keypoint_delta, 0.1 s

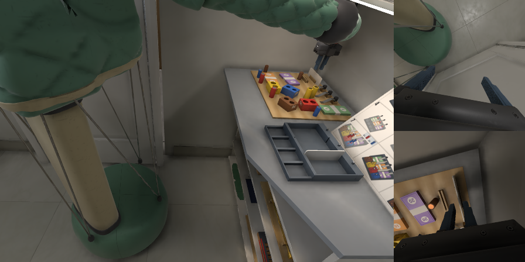R 677 439 1074, 0 100 1, 100 0 2, 19. L -624 650 909, 0 100 0, -77 0 63, 110. Base. Camera 1306, 5 65 75, 100 -7 0

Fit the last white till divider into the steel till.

R500511500499499499499499499 L500500500
